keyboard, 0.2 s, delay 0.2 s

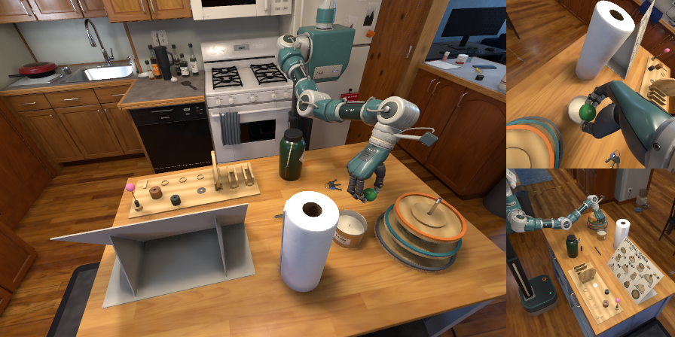R 304 476 450, 26 96 -11, -92 20 -35, 31, tips 15 22 124, 24 69 126, 6 68 125, -10 43 56, -22 42 51. Base. Camera 667, -2 64 77, 100 4 0

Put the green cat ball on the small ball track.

> d34 f1 w4 k7 q3 j4 x15
